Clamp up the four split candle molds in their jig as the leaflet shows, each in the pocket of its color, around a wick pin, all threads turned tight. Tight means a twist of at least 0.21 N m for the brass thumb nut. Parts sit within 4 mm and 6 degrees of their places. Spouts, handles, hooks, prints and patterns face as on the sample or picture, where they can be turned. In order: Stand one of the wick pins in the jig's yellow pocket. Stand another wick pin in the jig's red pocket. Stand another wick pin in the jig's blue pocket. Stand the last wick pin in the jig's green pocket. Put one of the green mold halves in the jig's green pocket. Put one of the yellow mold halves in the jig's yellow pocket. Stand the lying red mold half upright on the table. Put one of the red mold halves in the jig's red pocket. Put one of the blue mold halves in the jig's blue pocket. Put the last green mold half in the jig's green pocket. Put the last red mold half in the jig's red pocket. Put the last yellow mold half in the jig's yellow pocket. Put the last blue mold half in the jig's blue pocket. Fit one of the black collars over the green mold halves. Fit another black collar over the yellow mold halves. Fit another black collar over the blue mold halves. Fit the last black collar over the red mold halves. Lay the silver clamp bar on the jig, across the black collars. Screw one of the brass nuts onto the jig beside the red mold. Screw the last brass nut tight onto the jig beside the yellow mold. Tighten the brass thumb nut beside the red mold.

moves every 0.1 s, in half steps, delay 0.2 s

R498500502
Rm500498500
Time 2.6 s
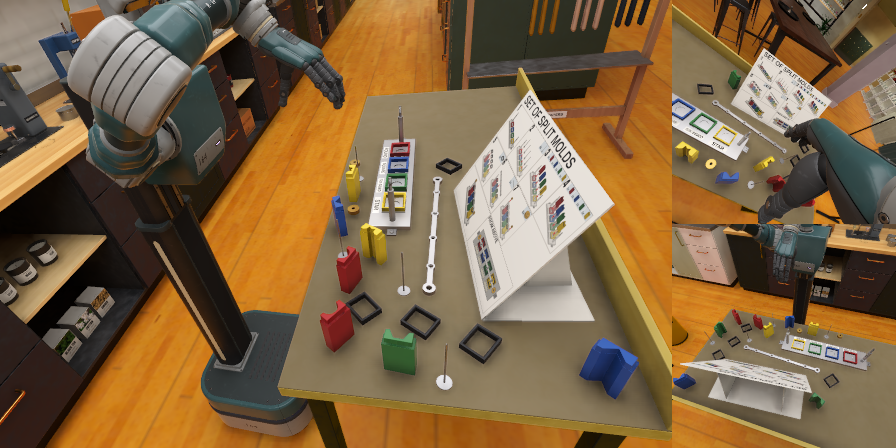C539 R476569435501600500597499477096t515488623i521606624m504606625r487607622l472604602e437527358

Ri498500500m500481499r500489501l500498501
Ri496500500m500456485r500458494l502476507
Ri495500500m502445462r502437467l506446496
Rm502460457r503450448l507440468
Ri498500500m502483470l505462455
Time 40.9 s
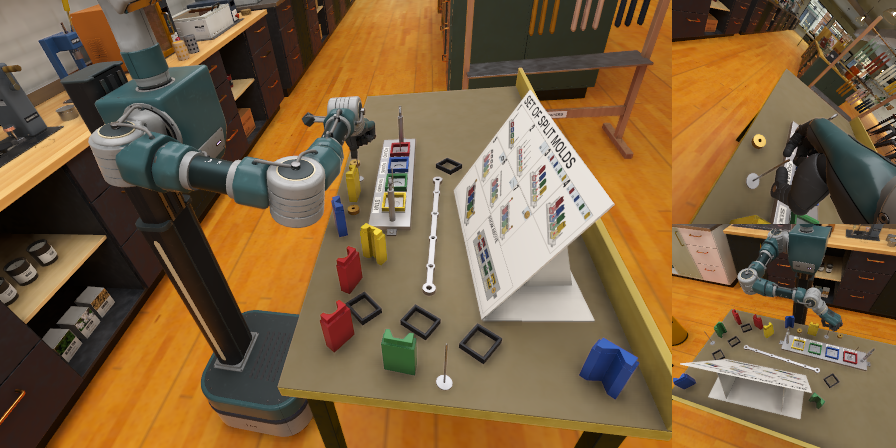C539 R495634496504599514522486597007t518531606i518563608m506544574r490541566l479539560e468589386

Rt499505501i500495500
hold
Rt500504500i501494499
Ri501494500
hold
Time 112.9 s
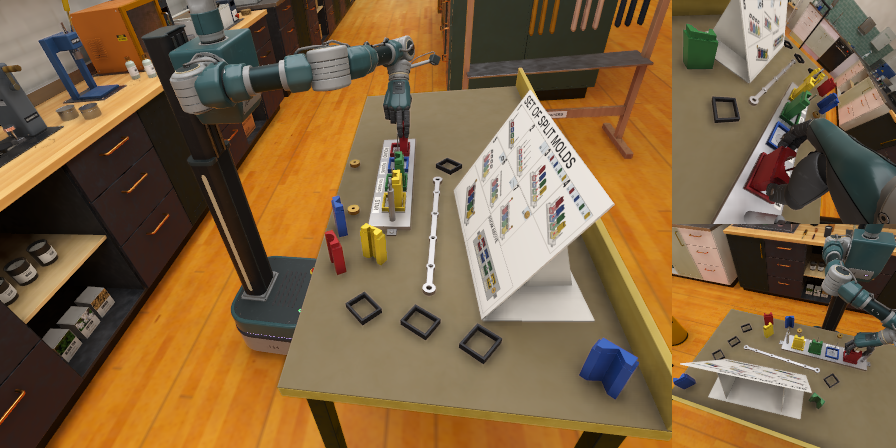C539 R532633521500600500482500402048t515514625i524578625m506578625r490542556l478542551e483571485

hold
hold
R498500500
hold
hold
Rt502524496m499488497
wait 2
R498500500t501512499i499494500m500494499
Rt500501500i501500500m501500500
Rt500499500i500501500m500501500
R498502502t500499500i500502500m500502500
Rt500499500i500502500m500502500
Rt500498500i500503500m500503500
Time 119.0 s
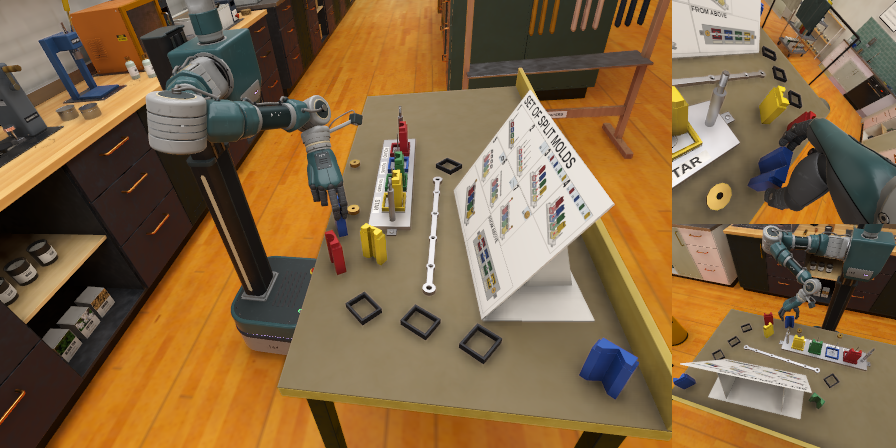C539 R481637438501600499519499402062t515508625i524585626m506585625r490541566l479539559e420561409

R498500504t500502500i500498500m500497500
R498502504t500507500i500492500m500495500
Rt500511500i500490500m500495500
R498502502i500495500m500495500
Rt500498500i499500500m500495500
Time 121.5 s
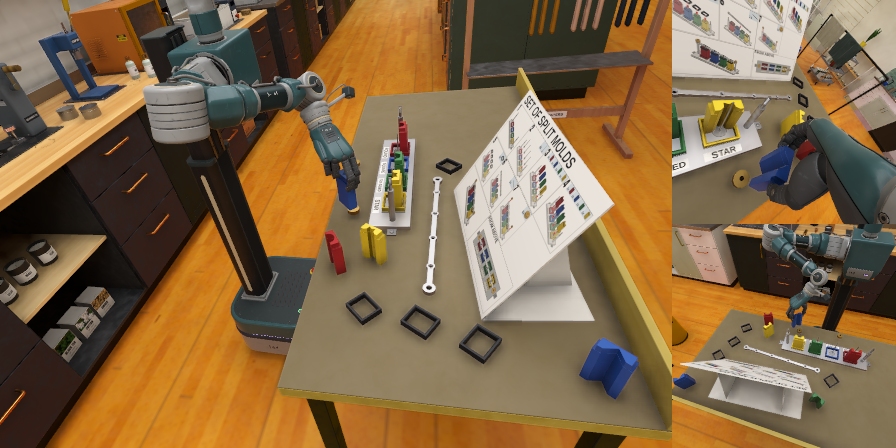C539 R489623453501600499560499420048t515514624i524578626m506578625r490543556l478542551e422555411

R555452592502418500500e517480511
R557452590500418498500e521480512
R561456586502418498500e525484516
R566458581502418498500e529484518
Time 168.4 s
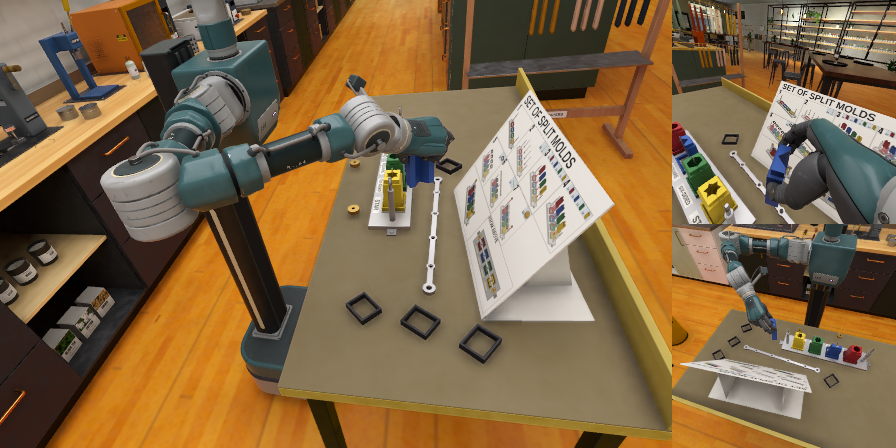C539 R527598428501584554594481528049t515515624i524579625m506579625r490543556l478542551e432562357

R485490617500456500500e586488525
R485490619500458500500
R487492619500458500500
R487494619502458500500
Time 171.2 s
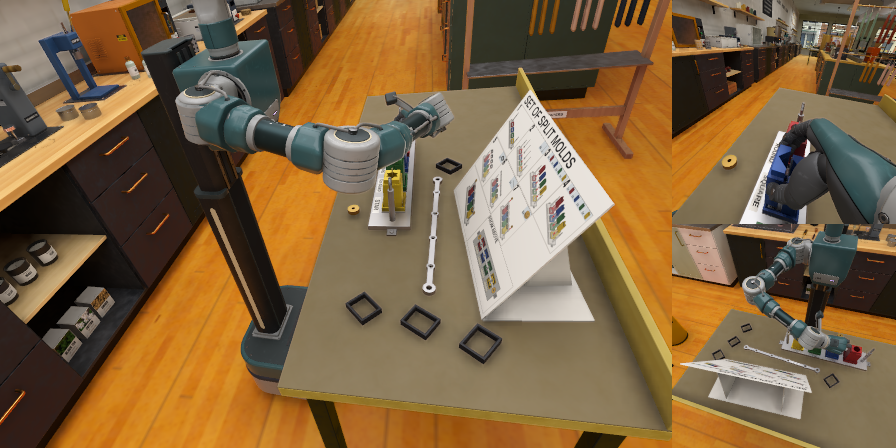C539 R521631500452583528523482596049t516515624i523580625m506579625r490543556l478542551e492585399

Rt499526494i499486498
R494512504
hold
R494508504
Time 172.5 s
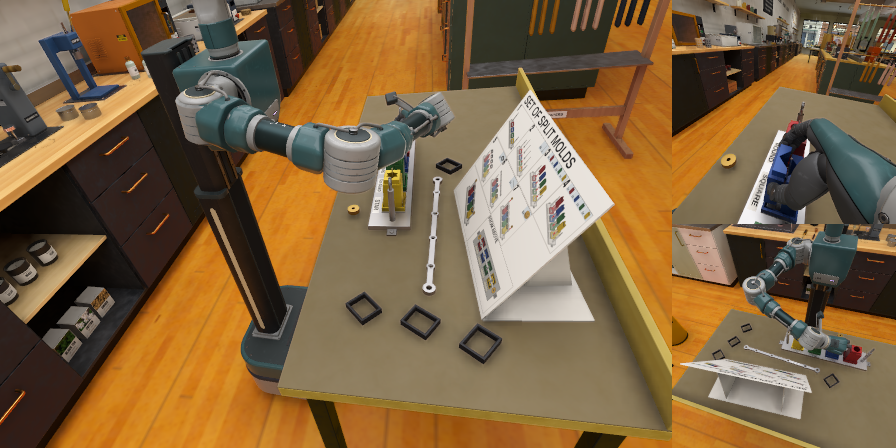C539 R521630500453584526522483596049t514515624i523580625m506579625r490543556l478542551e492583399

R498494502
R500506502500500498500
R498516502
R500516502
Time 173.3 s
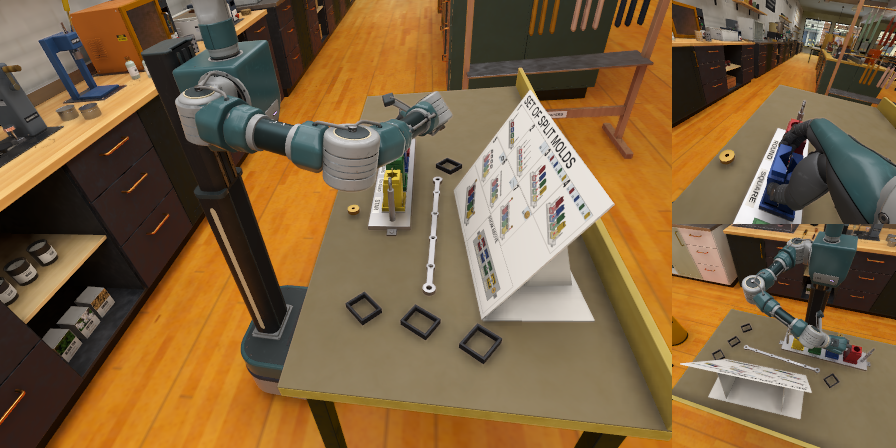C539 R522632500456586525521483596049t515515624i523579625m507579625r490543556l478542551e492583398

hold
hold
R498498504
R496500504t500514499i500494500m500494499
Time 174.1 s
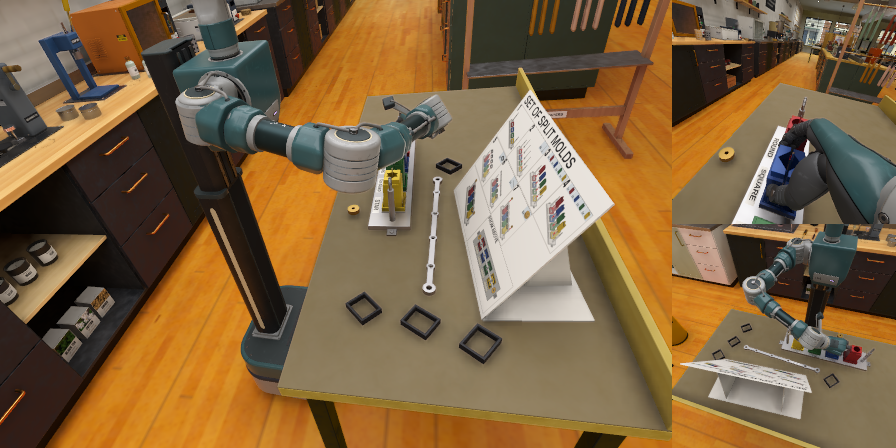C539 R522634500456586525521483596053t515512624i524580625m507579625r490543556l478542551e492584399

Rt500499500i500503500m500503500
Rt500498500m500503500
Rt500498500i500500499
Rt500499500i500499500
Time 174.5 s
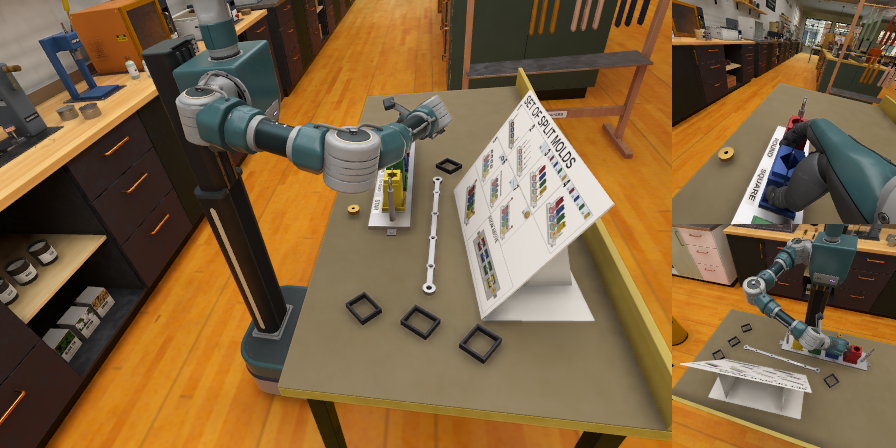C539 R522634500456586525521483596059t514509624i523583625m507583625r490543556l478542551e492585399

Rt500499500i500500501r500498503l500499501
R498492502t501500500i500500501r500498507l501498505
R498478502t501501500r500500505l500498504
R506456494500504498500r500500502l501498506e497470488
R516438479498512496500i501500500r500500502e490454475
R529436454496522496500l501500504e479452460
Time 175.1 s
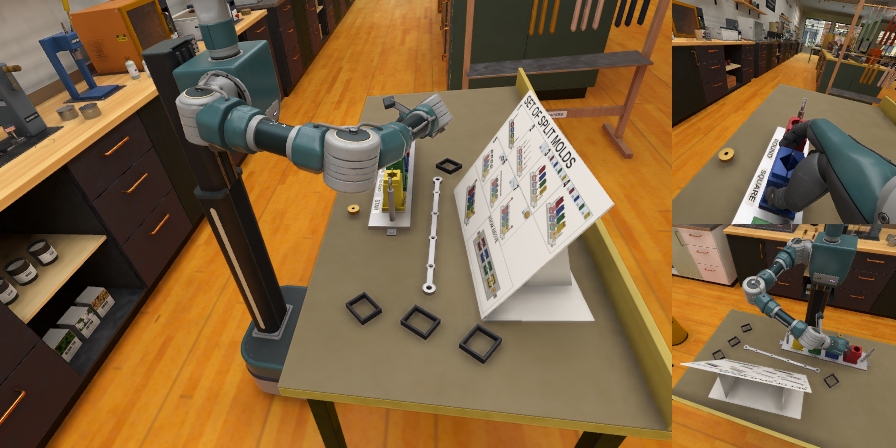C539 R522631500456586525521483596059t515509624i523583626m507583625r490541562l478540555e492582398

R537446427496530494500r500500502l500500502e463456443
R537466405493538492500r500500502e448460426
R528484394493544492500
R516498388491546493500e422466420
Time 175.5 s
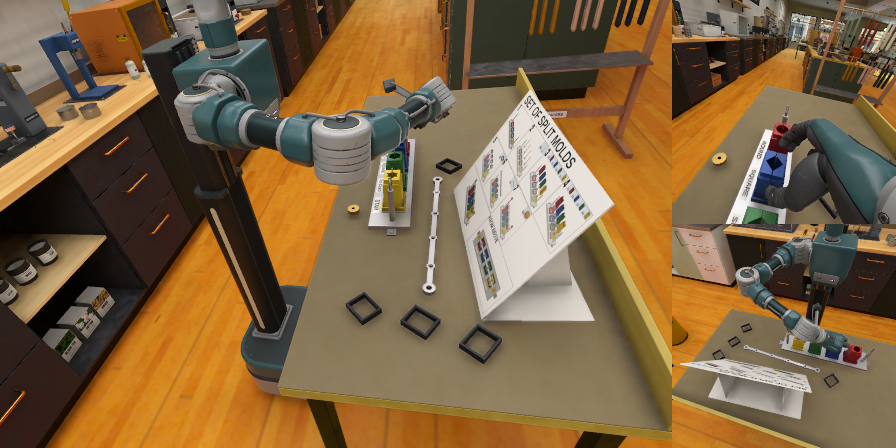C539 R528620489464588530536484592058t515510624i524583626m507583625r490541564l479539559e485572387

R509506387489546493500r500499501e418460428
R505510387490548495500e417462436
R504514389490548495500e415468444
R504514389488548495500e420470454
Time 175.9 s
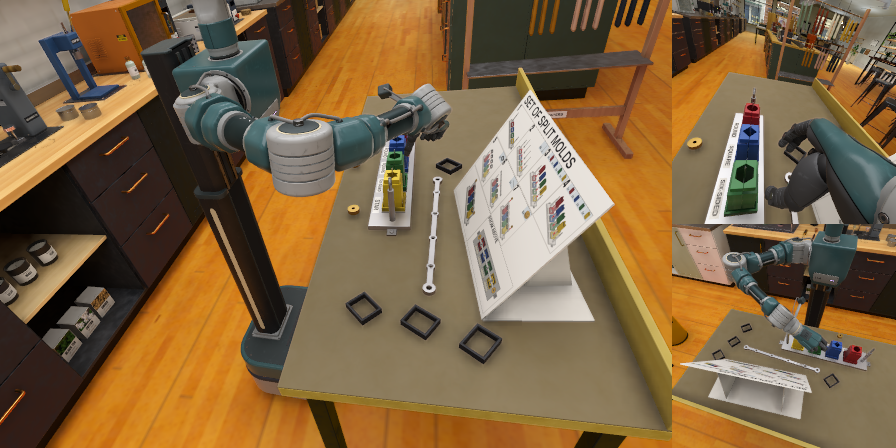C539 R533620466479592534563486577058t515510624i524583626m507583625r490540565l478539559e469565372

R504516389488548497500e425468464
R504514389488548499500
R504516389488548499500
R504516389486548499500e440500477
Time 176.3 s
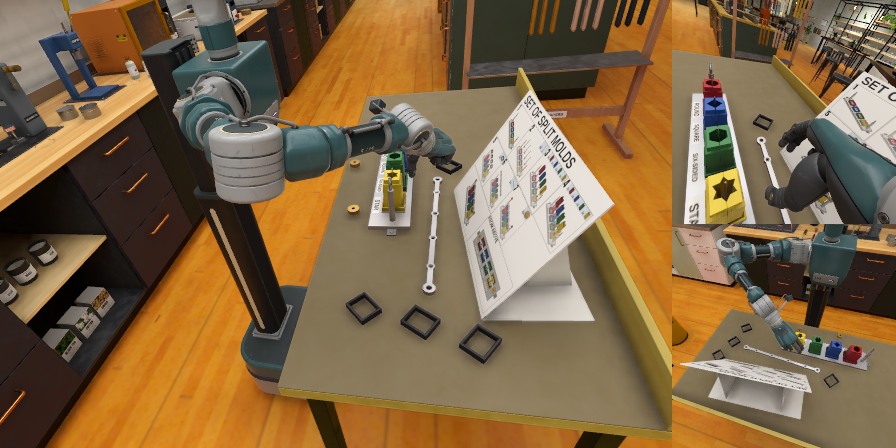C539 R534623443493594532585489552058t515510624i524583626m507583625r490540566l479539559e453558364

R504516389486548499500e440512477
R504518389486548501500e444526478
R506518389486550503500
R506518389488550503500
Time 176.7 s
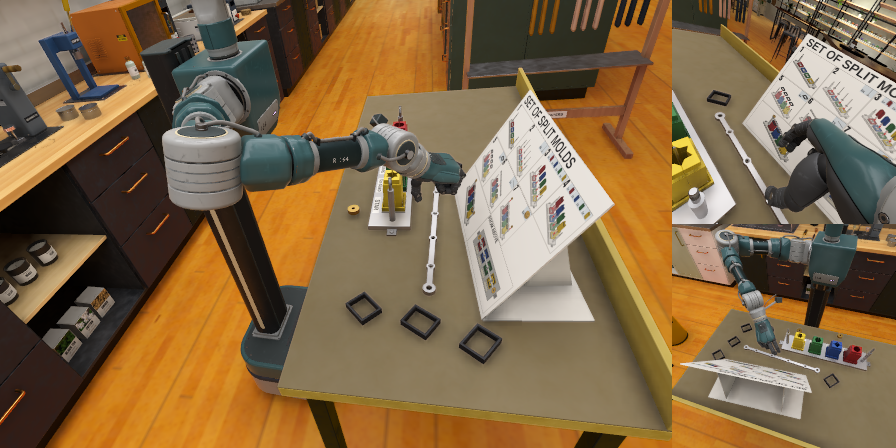C539 R536626420503597525597491523058t515510624i524583626m507583625r490540566l479539559e442560359

R506516389488550503500
R506518389488548505500
R508518389488548507500e494502498
R508520391488548507500
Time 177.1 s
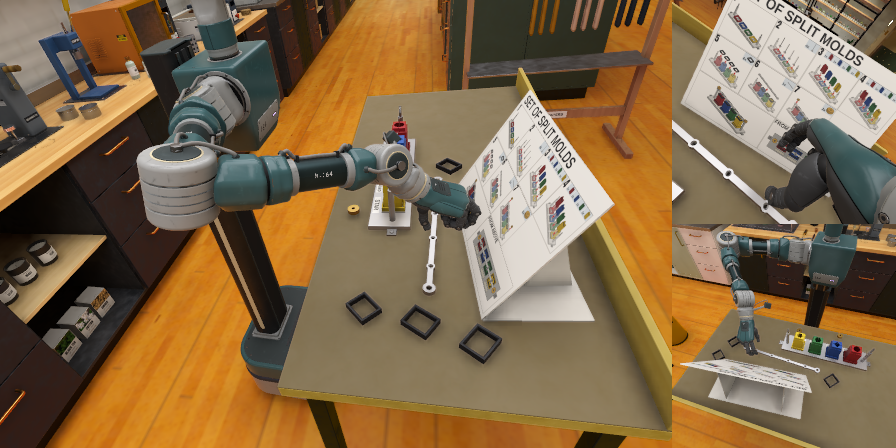C539 R538630396508598516599493489058t515510624i524583626m507583625r490540566l479539559e435563357

R508518391488550507500
R506522393491548509500
R508524391491548509500e527500506
R508530397491546509500e539500509
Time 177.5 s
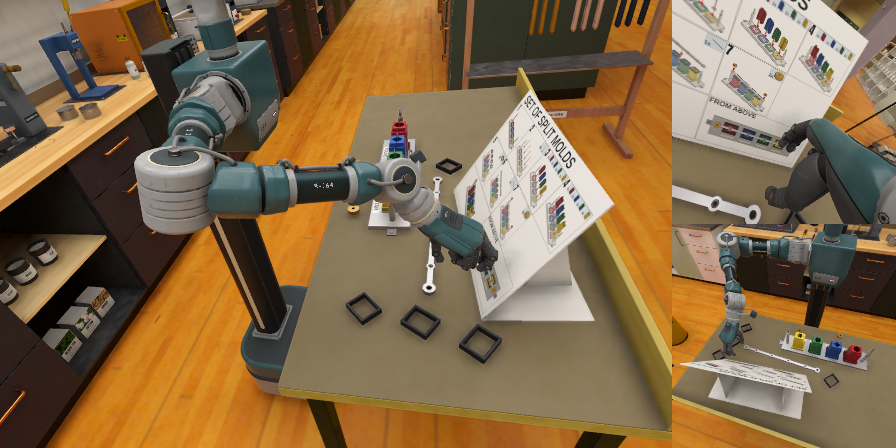C539 R540634373507600506590496457058t515510624i524583626m507583625r490540566l479539559e437564358

R507538405493542509500
R504542427494532506500
R503540456496520504500
R501528482498510502500
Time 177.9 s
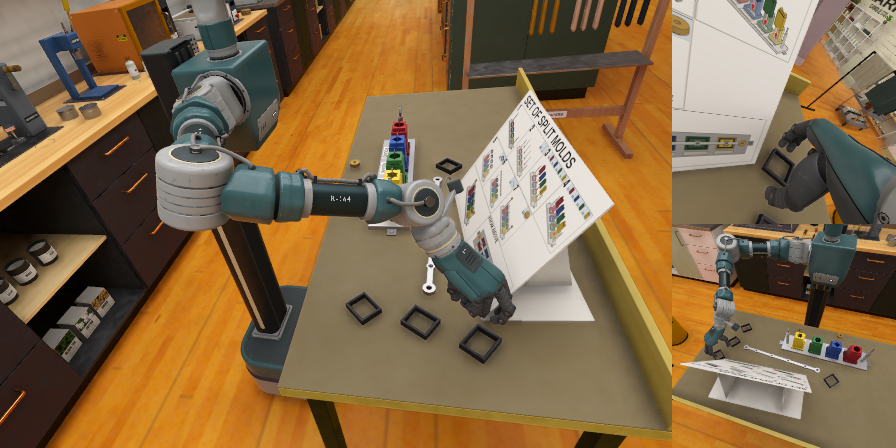C539 R541641353502600501573499432058t515510624i524583626m507583625r490540566l479539559e444565359

R500514496498504500500
hold
hold
hold
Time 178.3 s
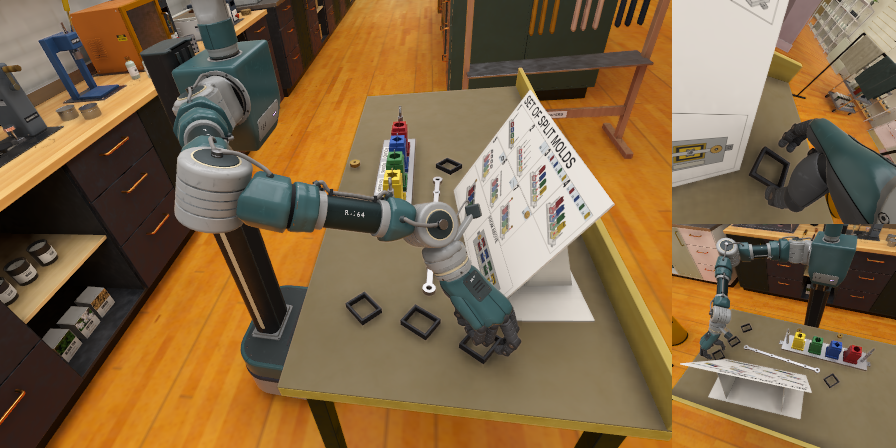C539 R542646348501600499568499427058t515510624i524583626m507583625r490540566l479539559e446566360

hold
hold
R500498500
hold
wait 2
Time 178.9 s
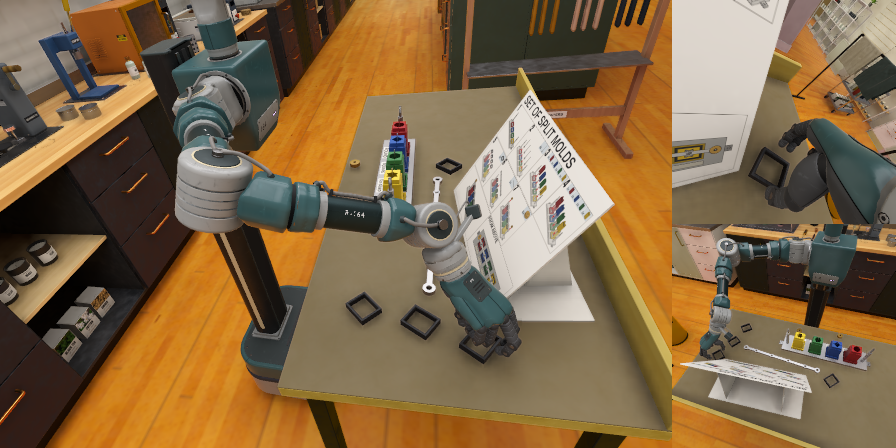C539 R542646348501600499568499427058t515510624i524583626m507583625r490540566l479539559e446566360

R498510504
R498522504e504524500
R498530502e502526500
R496526500e506518502
R498514502
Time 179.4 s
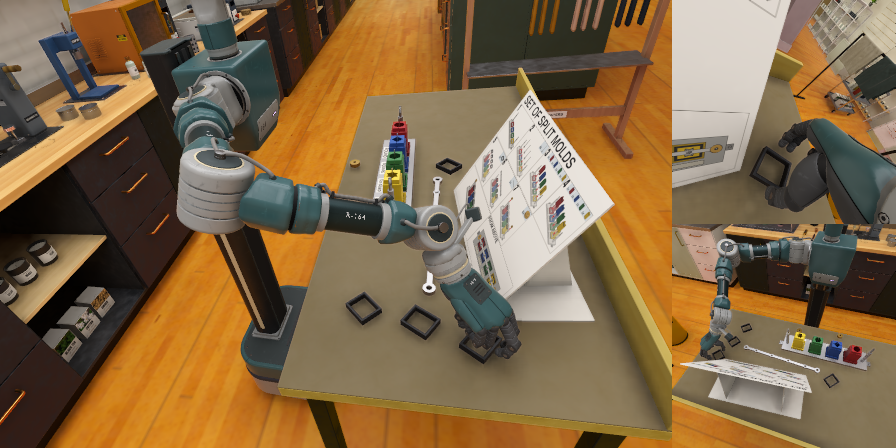C539 R542649348501600499568499427058t515510624i524583626m507583625r490540566l479539559e447570360

hold
hold
hold
R498502502t500504501i500498500m500497500
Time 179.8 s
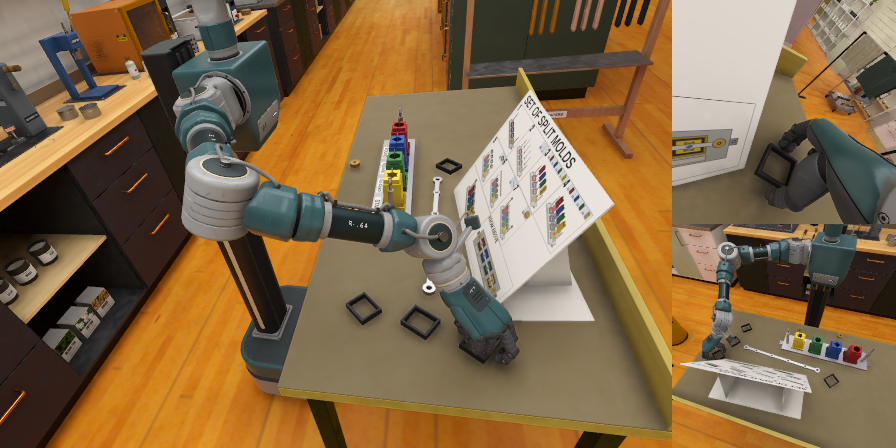C539 R542652348501600499568499427058t515510624i524583626m507583625r490540566l479539559e447570360

R498504502t500509501i500492500m500491500
Rt500503500i500499500m500499500
Rt500508499i499497499m500497499r500500499l500500499
Rt501516497i499493498m500494498r500500497l501500497
Rt501519497i499491499m500491498
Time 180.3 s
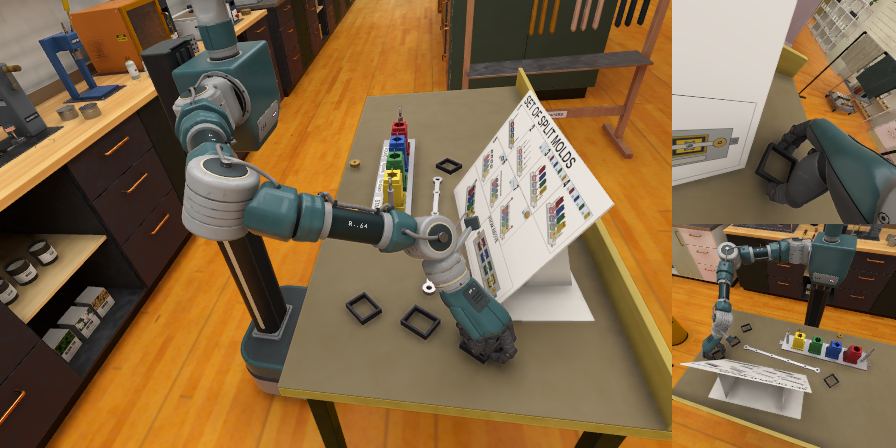C539 R542652348501600499568499427048t515515624i524579626m507579625r490540566l478539559e447570360

Rt501516497r500500497l501501497
R498498502t501517497i499491499m499492498r500500497l501501497
R498490502
R498480502r500500497l500500498
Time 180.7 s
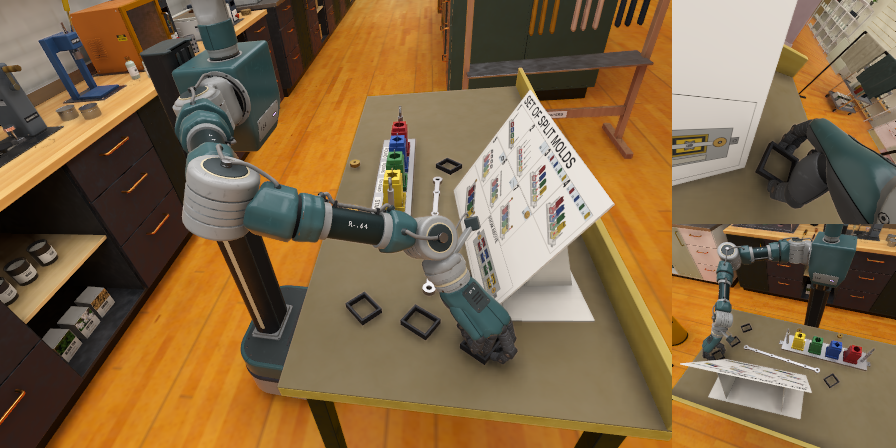C539 R542652348501600499568499427043t515518624i523577625m507577625r490540562l479540555e447570360

R498464504m500492499l500500498
R498458502r500501497
R500468502
Rl500501499
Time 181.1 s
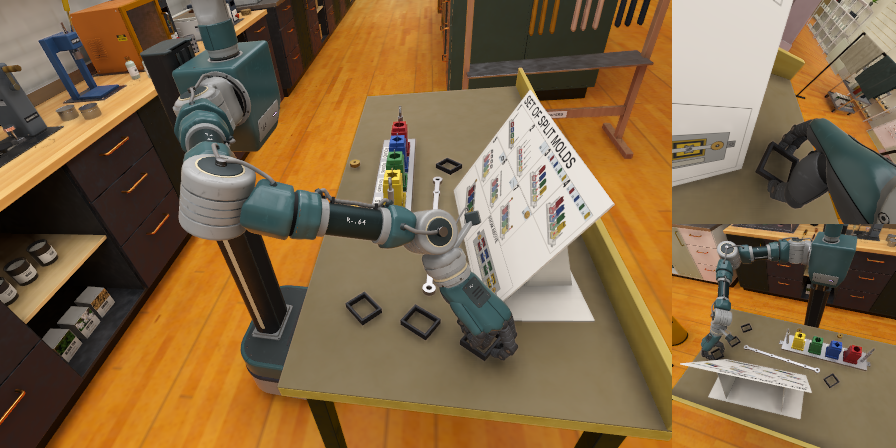C539 R542647348501600499568499427043t515518624i523577625m506577625r491540558l479540553e445569360

Rr499501499
hold
R498498504
R495494512500498500500m500492498r500501499l500501499
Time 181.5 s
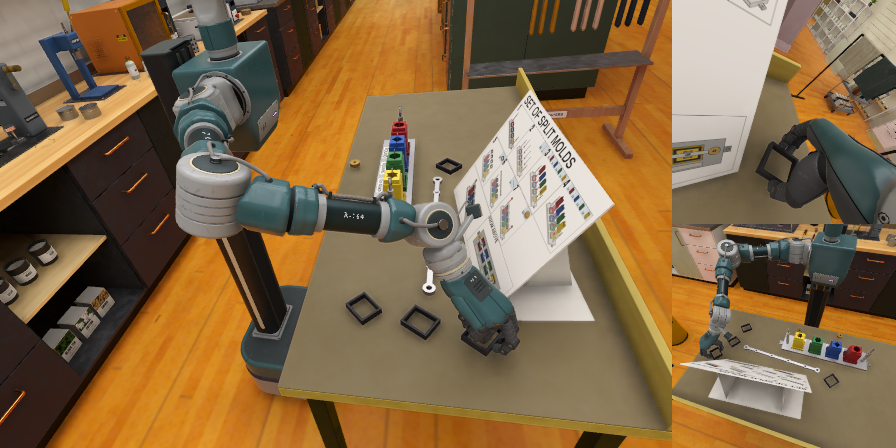C539 R542646348501600499568499427043t515518624i523577625m506577625r490541557l479541552e445568360

R490488525500496500500
R485480545500494500500
R479472572500492500500
R477468592500488500500e486482497
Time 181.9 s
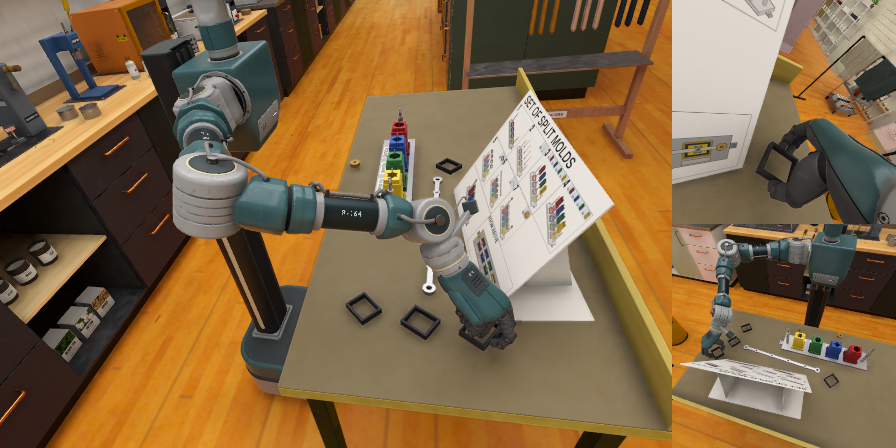C539 R541644352501600499570499428043t515518624i523577625m506577625r490542556l478542551e443568359

R478464602500486500500
R480466606500484502500
R482468608500484502500
R484468610500484500500
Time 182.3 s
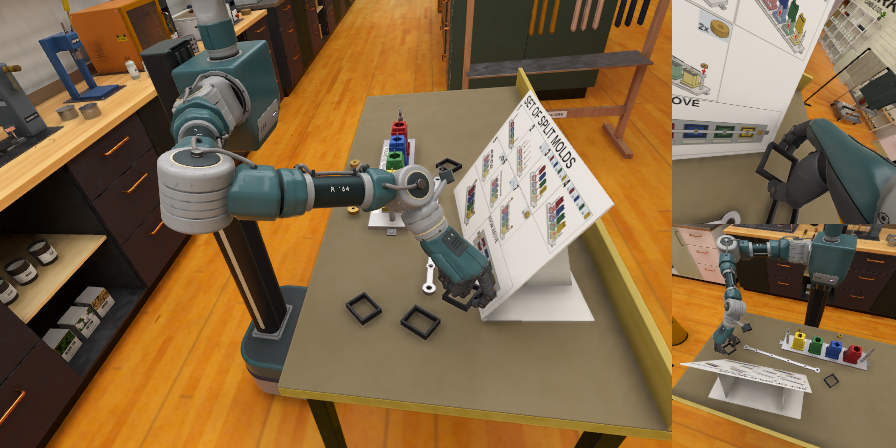C539 R536637371501600499576499435043t515518624i523577625m506577625r490542556l478542551e441565359

R484468610502484500500e521486508
R484468612502484500500e525478510
R484470610500484502500
R484470610500484502500
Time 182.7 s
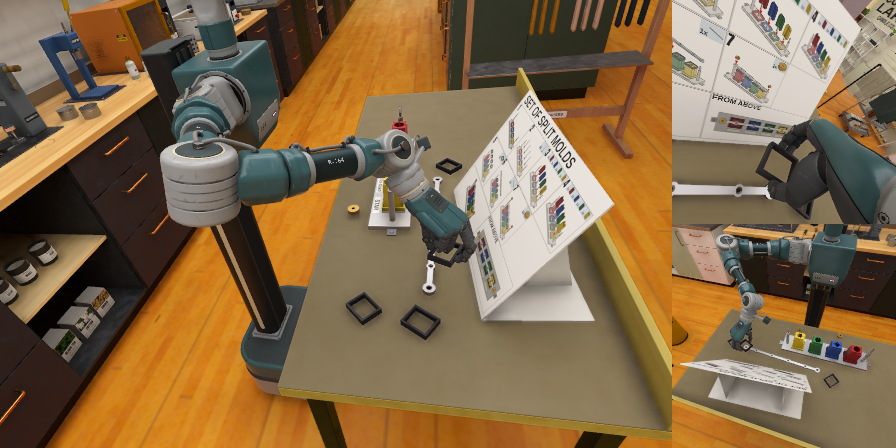C539 R533631393501600500583499444043t515518624i523577625m506577625r490542556l478542551e445562360

R486468609500484500500
R486468609500484500500
R484470610500484500500e552474528
R484470610500484502500e559470538
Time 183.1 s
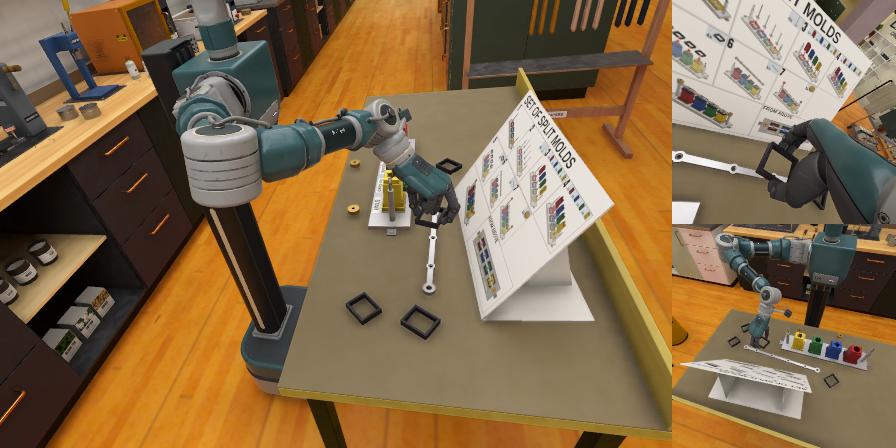C539 R530625414501600499588499453043t515518624i523577625m506577625r490542556l478542551e454558364

R484470610500484500500e559470542
R484472610502484500500
R482472610502484500500
R480474610500484502500
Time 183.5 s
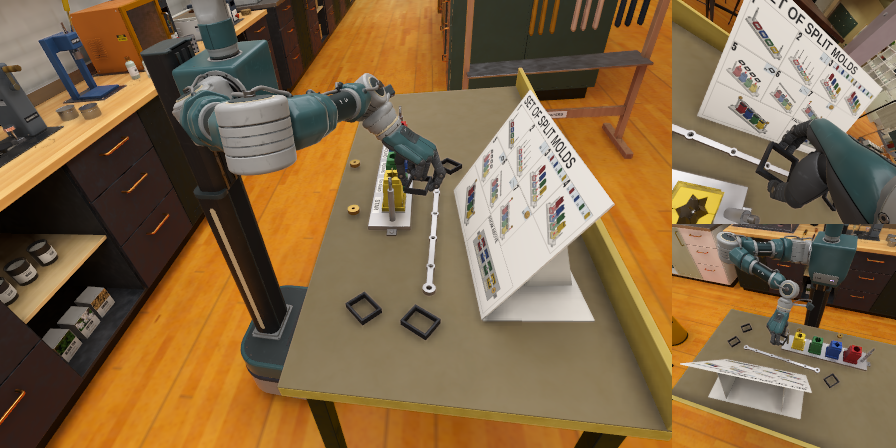C539 R527620436501600499593499463043t515518624i523577625m506577625r490542556l478542551e466552372

R481480612500484502500e565478567
R481486612500484500500e564478571
R481494612500484500500e562484575
R480512604500486500500e560500576
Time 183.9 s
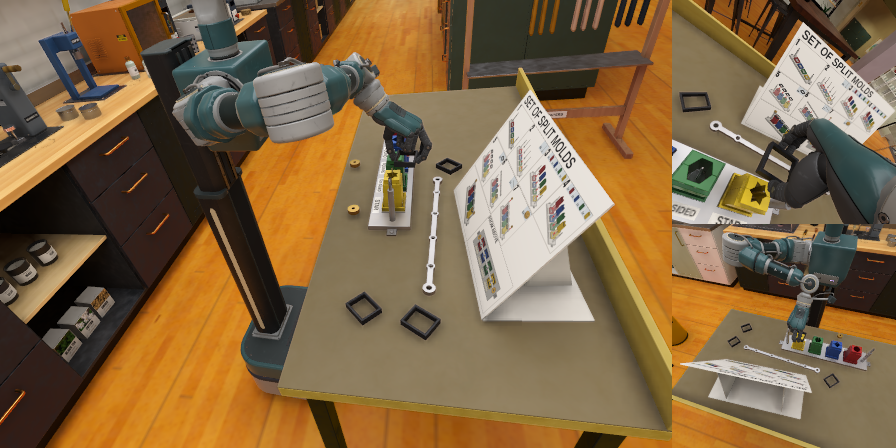C539 R523616458500600499596500474043t515518624i523577625m506577625r490542556l478542551e479548385

R483534590500488500500e555520568
R489546563500490500500e542528551
R492544533e524526528
R497530512502498500500e511520509
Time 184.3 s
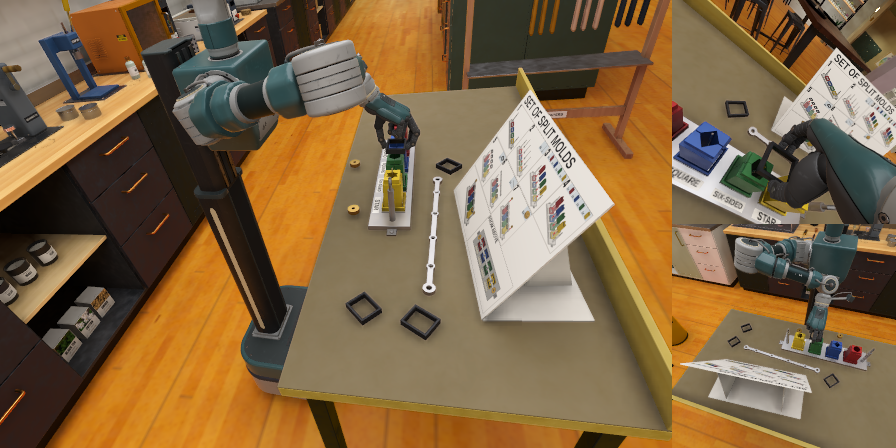C539 R520621475500600499598500482043t515518624i523577625m506577625r490542556l478542551e491550400

R498514504e502508500
Re500502498
R498500502
hold
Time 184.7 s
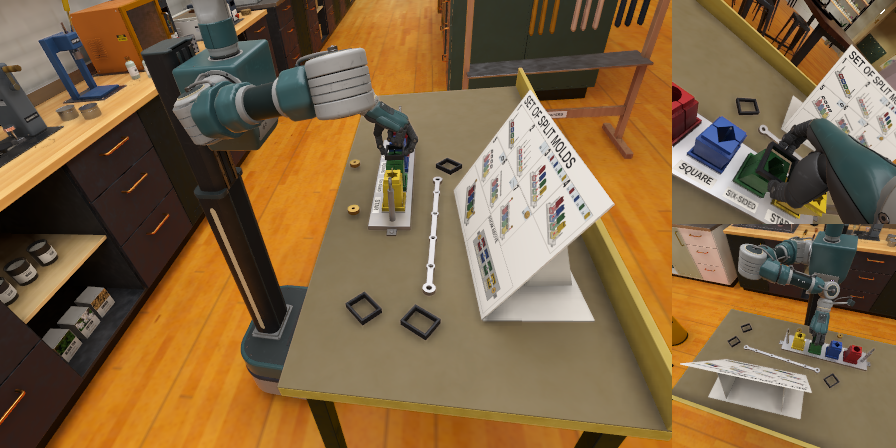C539 R520625477500600500599500483043t515518624i523577625m506577625r490542556l478542551e492552401

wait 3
R498500502
hold
hold
R498502502
R498504502498500498500
R498506502
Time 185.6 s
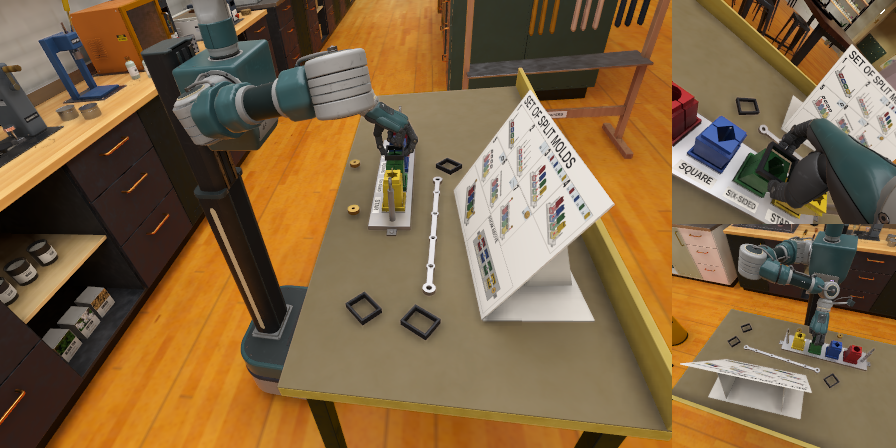C539 R520626477500600500599500483043t515518624i523577625m506577625r490542556l478542551e492552401

R498508502
R500512502
R500516502
R498512502
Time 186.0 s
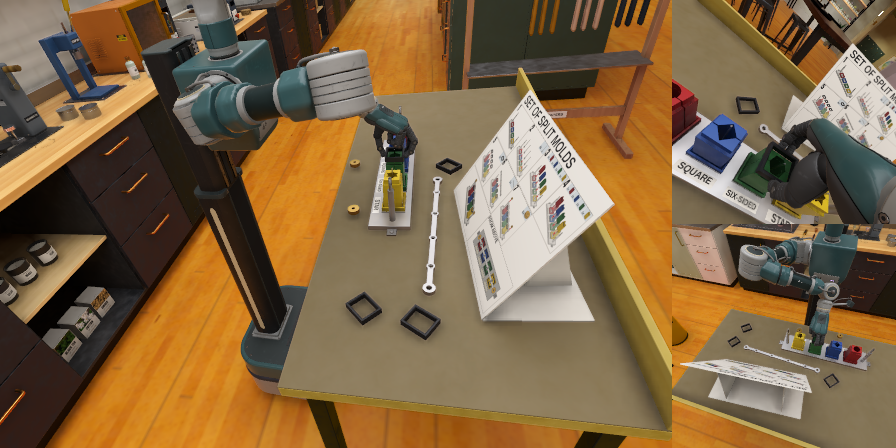C539 R520627477501600499599499483043t515518624i523577625m506577625r490542556l478542551e492553401

R498506502
hold
hold
hold
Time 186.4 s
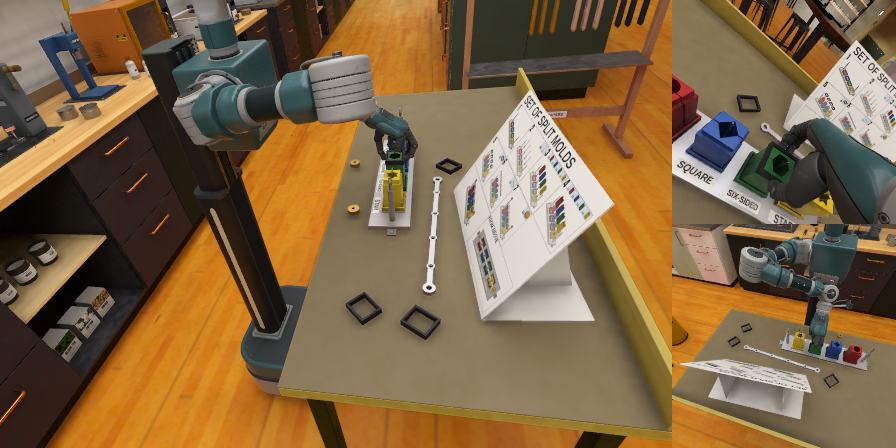C539 R520629477501600499599499483043t515518624i523577625m506577625r490542556l478542551e493555402

R498502502t500509499i500496500m500496499
R498504502t501500500i500499500m500499500
Rt500499500i500501500m500501500
Rt500499500i500502500m500502500
Rt500498500i500502500m500503500
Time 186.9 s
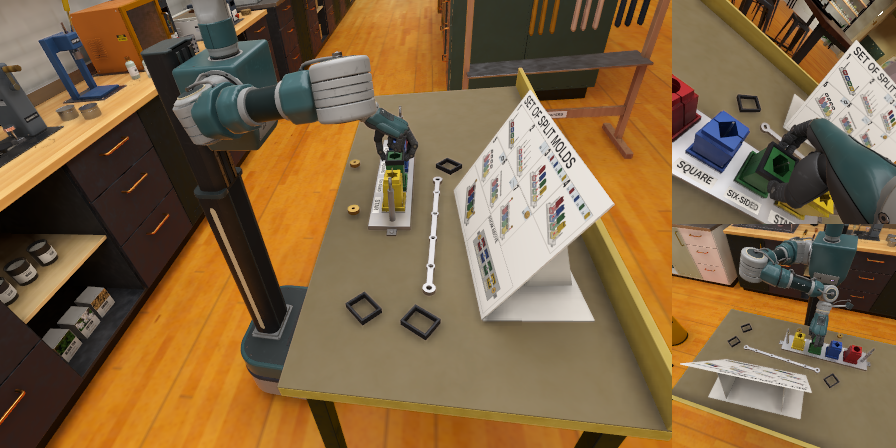C539 R520629476501600499599499483046t515516624i523578625m507577625r490542556l478542551e493555402

Rt500498500i500503500m500503500
Rt500494500i500505500m500504500r500500503l500499503
Rt500495500i500503500r500499504
Ri500502500r500497505l501498506
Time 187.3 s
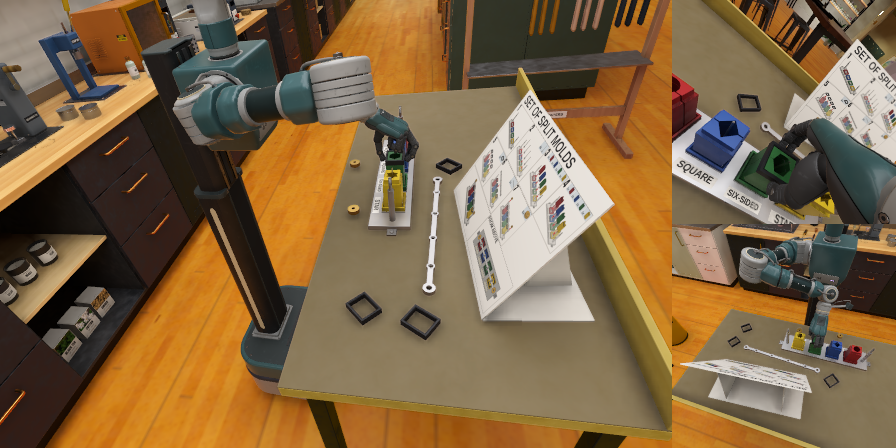C539 R520630476501600499599499483053t515514624i523581625m507581625r490542557l478541552e493555402

R498496502r500499505
R498484500r500500504l500500503
R497470492r500501503l500500502
R491462465500494500500r500500502l500500502
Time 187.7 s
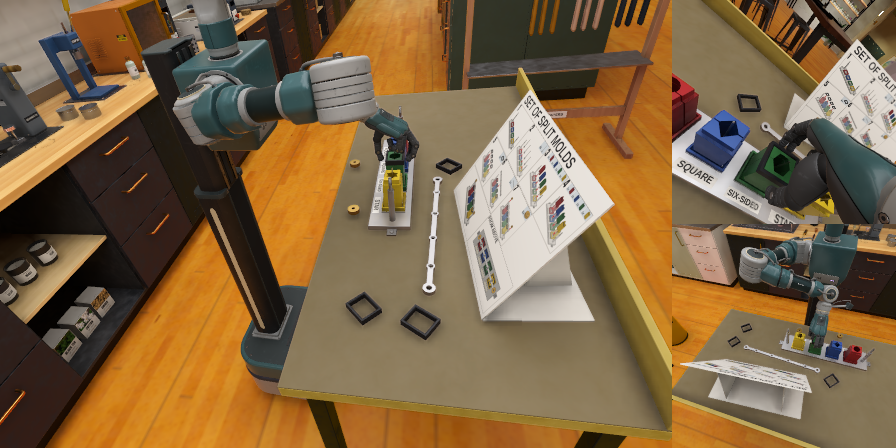C539 R520629476501600499599499483058t515510624i523583625m507583625r490540563l479540557e493554401

R485464435500488500500r500500502e440474420
R479476409500484500500e416482394
R476490398500482500500e399500387
R476502394500480500500e385518388
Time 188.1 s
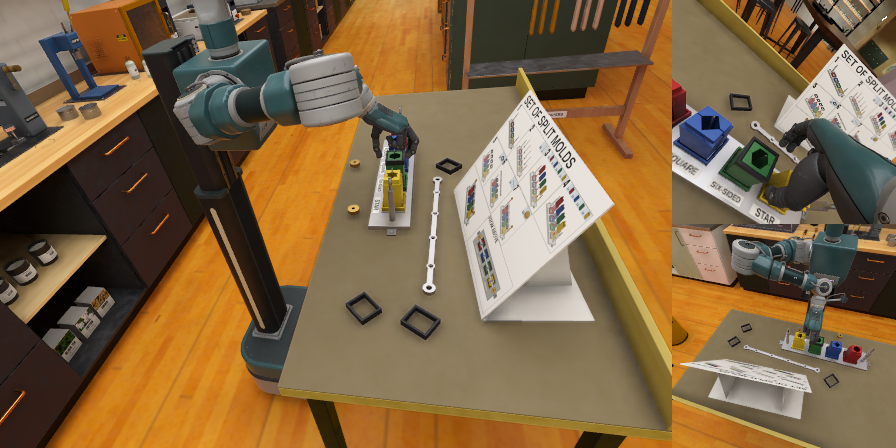C539 R517622462501600499600499491058t515510624i523583625m507583625r490541566l479540559e482550388

R476510396500480500500e374524395
R474514396500480500500e363530408
R470516396500478500500e352536421
R468518396498478500500
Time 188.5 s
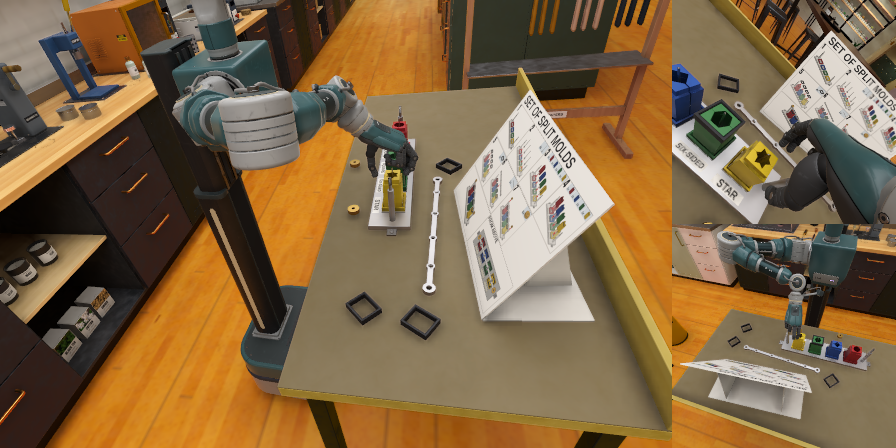C539 R513624443501600499600499504058t515510624i523583625m507583625r490541566l479540559e458554367

R468520398498478500500
R468520398500478500500
R466522398500476500500
R464522398500476500500
